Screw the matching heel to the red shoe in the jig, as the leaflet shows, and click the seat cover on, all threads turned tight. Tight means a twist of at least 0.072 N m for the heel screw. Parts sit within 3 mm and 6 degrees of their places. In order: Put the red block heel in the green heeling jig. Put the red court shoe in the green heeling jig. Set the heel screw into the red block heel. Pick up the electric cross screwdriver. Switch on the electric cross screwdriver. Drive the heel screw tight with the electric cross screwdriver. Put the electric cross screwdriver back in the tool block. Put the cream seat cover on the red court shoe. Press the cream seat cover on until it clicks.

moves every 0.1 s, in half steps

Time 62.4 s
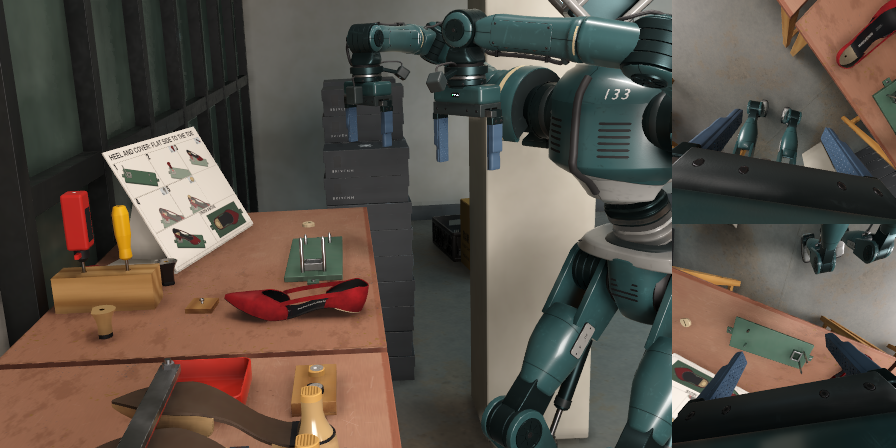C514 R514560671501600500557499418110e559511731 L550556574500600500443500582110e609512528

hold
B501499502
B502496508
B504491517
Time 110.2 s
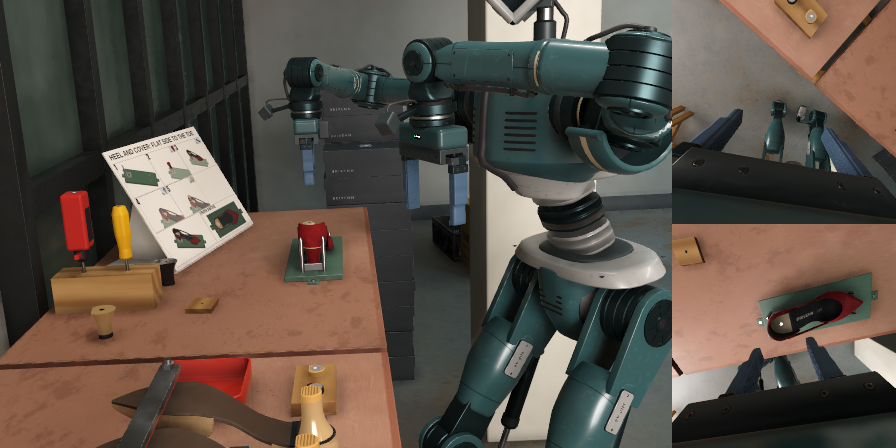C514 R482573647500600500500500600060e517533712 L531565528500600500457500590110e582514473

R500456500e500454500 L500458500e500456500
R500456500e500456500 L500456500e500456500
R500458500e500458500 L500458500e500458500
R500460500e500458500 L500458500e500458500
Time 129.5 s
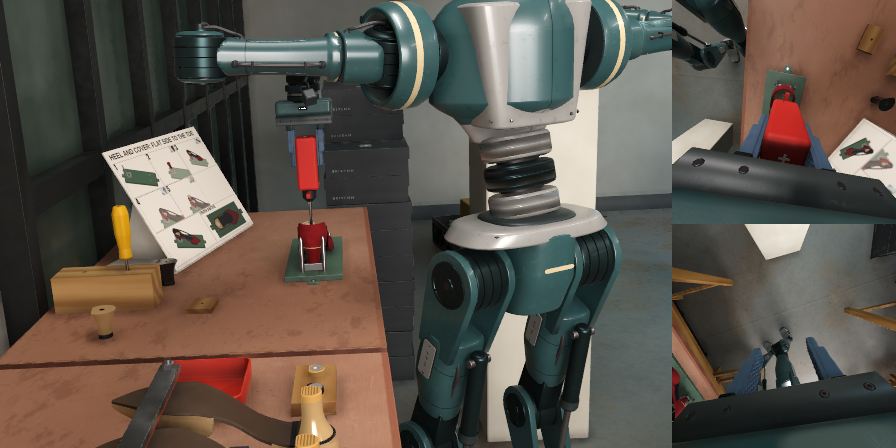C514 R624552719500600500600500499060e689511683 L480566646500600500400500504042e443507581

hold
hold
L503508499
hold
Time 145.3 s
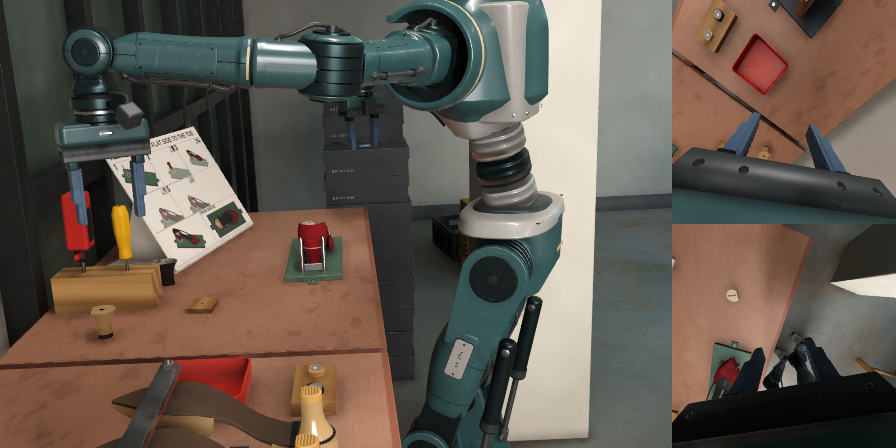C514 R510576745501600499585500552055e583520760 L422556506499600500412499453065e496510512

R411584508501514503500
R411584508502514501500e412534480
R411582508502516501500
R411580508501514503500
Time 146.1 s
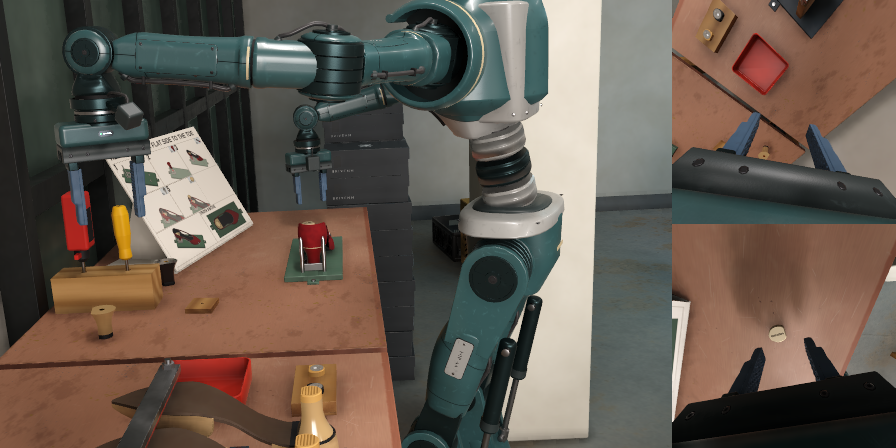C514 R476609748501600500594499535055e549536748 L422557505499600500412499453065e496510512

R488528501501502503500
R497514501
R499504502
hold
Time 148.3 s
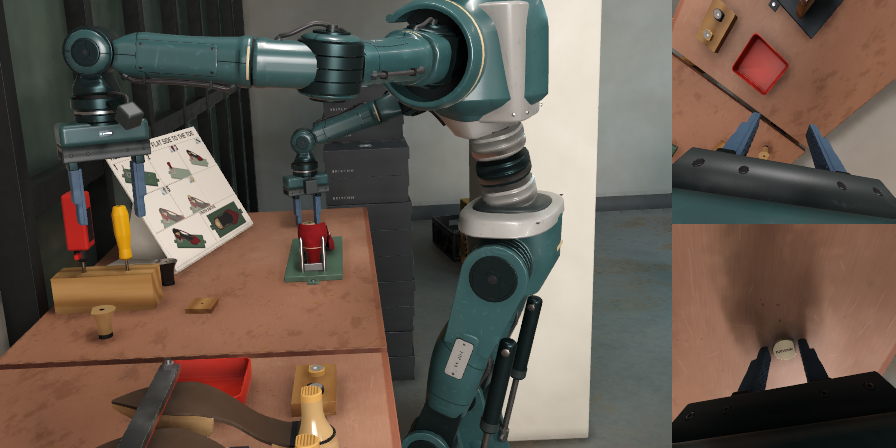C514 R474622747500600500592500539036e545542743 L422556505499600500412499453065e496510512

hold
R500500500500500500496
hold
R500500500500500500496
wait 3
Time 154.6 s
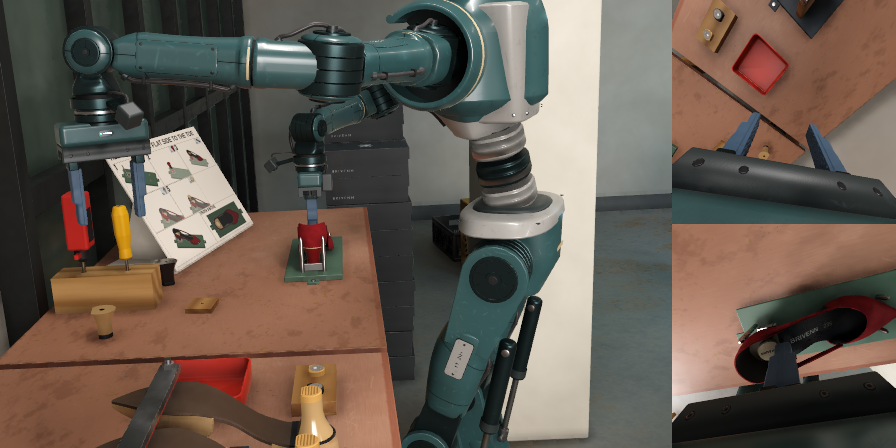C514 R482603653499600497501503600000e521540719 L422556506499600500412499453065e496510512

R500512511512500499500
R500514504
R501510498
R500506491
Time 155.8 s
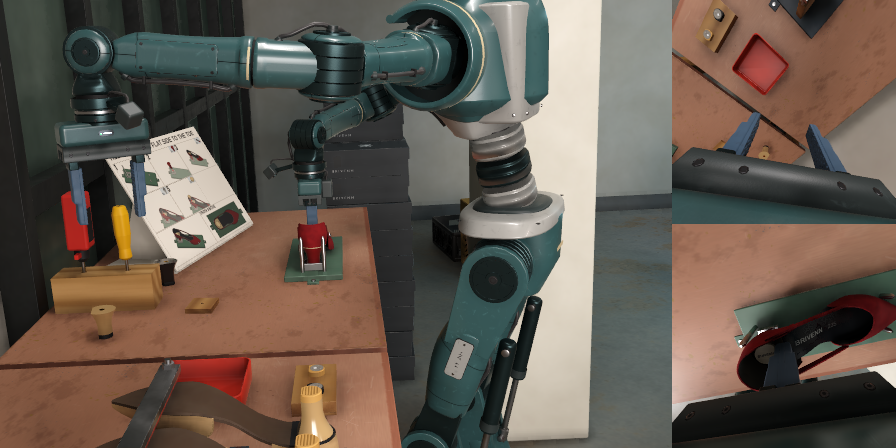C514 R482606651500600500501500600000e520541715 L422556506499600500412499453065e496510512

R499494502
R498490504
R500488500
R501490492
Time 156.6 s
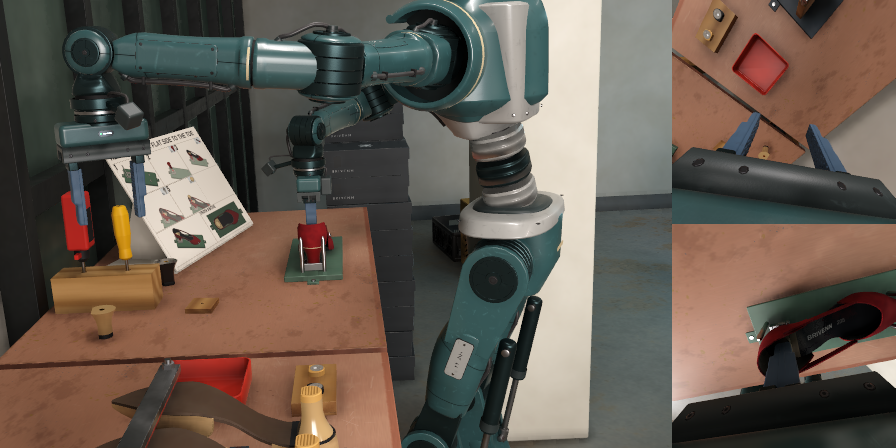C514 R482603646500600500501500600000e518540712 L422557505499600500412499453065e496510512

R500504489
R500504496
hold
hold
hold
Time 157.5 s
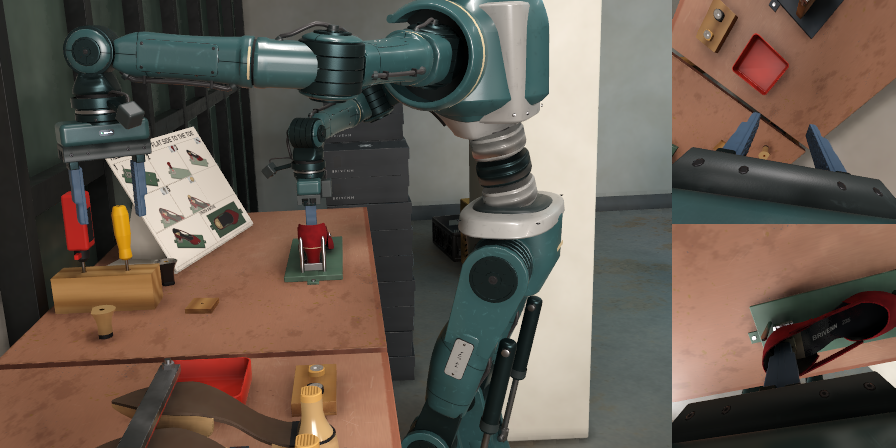C514 R482604644500600500501500600000e517541710 L422556506499600500412499453065e496510512

R501522503
R501524503
R501526503
R501526503
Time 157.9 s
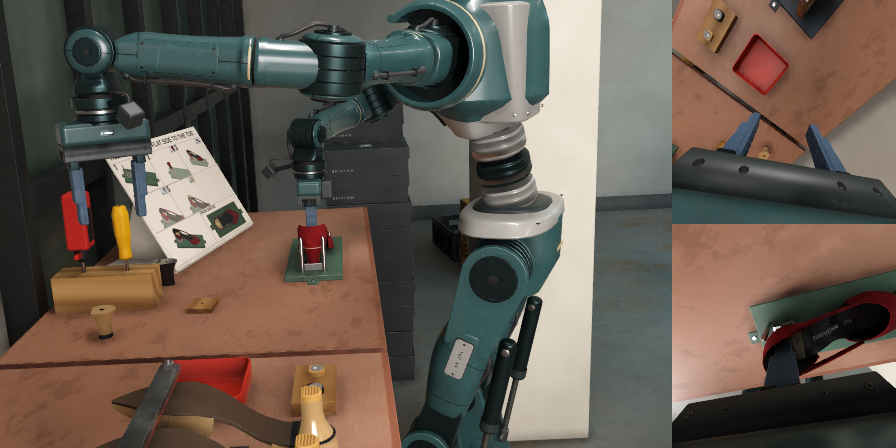C514 R482604644499600500501500600000e518541710 L422556505499600500412499453065e496510512

hold
hold
R499504502
R501500503
R500478500
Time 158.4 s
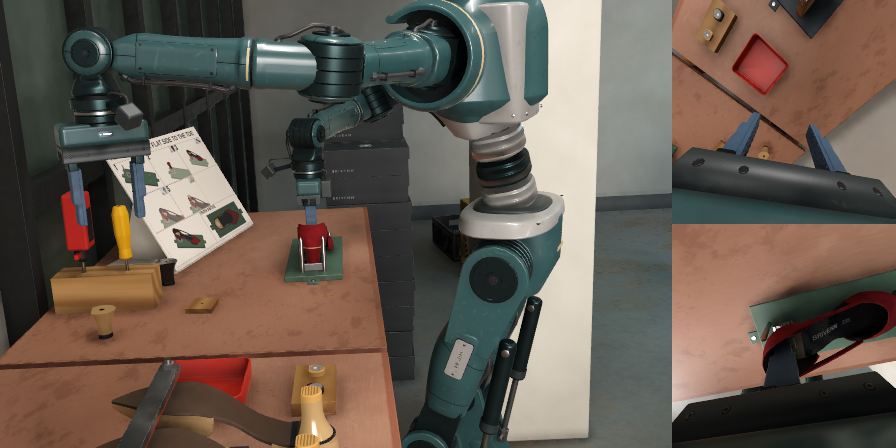C514 R482604645500600500501500600000e517541710 L421557505499600500412499453065e496510512

R500450500499502502540
R500428500499500502540
R501420503500500500540
R501422503501500498540
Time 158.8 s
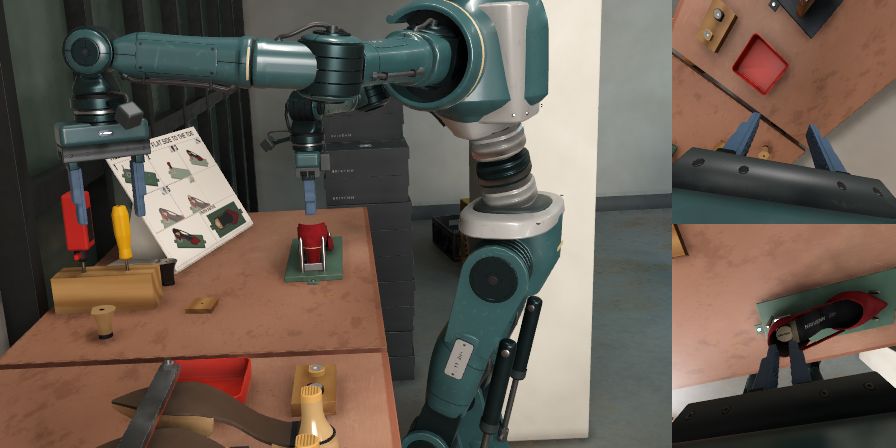C514 R482588645499600500501500600020e516535712 L422556505499600500412499453065e496510512

R501432503501500498540
R502450501500500500535
R500470500
R500486500
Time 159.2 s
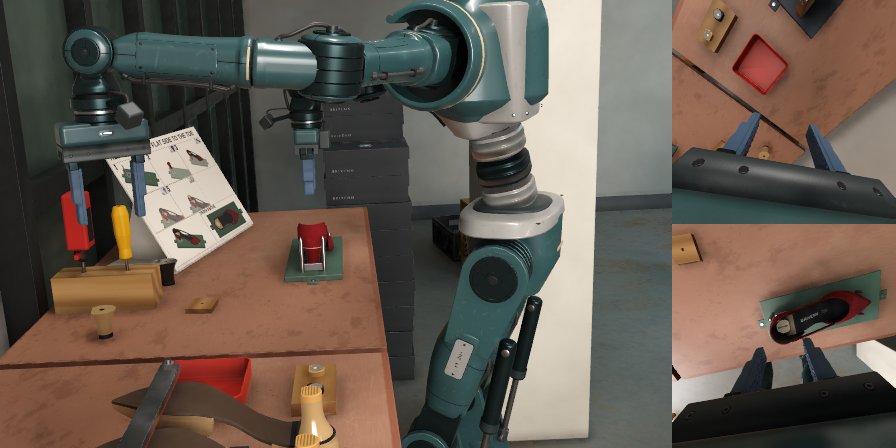C514 R482579645499600500501500600056e515530713 L422556506499600500412499453065e496510512

hold
hold
hold
hold
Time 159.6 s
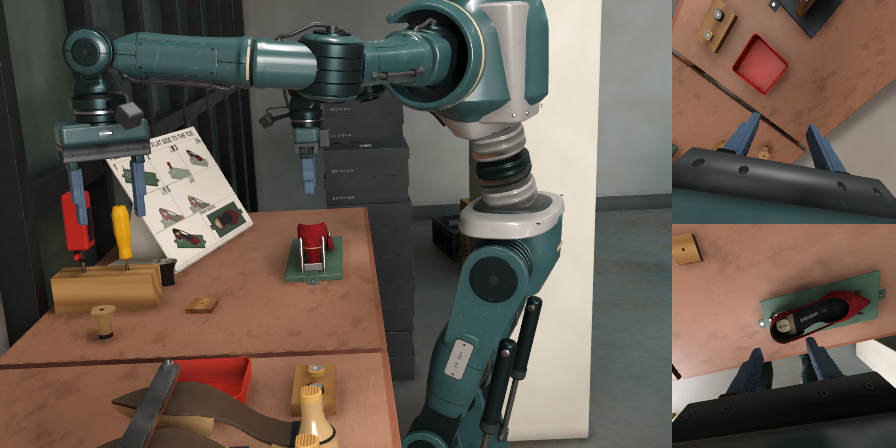C514 R482579645500600500501500600060e515529713 L422556506499600500412499453065e496510512

hold
hold
hold
hold
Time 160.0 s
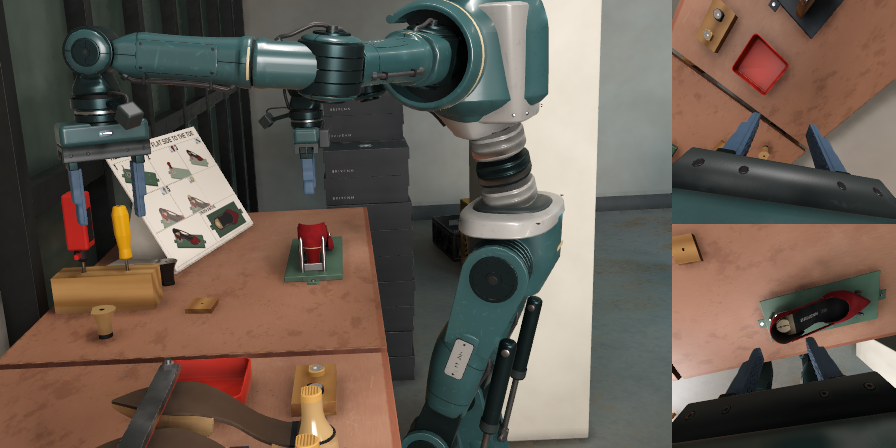C514 R482579645500600500501500600060e515529713 L422556505499600500412499453065e496510512

done
